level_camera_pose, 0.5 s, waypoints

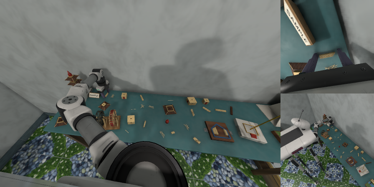R -307 626 565, 0 100 0, 29 0 96, 63. Base. Camera 638, 0 74 67, 100 0 0
R423656391500600500529500596063 B500500500

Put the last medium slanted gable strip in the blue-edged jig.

R423656391500600500529500596064
